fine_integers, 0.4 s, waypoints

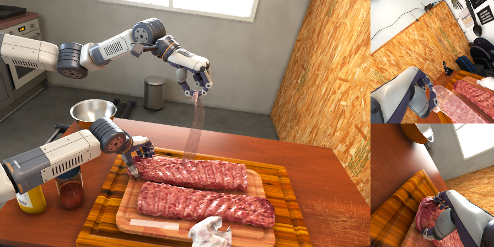R 655 150 1013, 38 0 -93, 1 100 0, 70, tips 14 5 124, 21 89 126, 4 91 125, -13 85 121, -27 85 109. L 817 165 1281, 41 -15 -90, -85 30 -44, 0, tips 18 -35 105, 20 -46 106, 6 -45 63, -10 -43 56, -22 -41 51. Camera 789 -446 1590, -1 84 -55, 99 8 11
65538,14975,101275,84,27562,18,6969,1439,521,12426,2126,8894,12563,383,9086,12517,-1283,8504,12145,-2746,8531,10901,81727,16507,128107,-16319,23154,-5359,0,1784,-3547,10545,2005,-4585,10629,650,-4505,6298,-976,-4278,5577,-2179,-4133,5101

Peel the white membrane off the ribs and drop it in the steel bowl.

65535,14978,101013,85,27584,-27,5524,1562,1700,12428,2111,8193,12595,405,8760,12497,-1253,8408,12145,-2761,8590,10895,75141,23600,129300,-15222,24518,-5002,0,1851,-3897,10255,2202,-3883,10059,645,-4511,6297,-1070,-4247,5587,-2113,-4053,5169
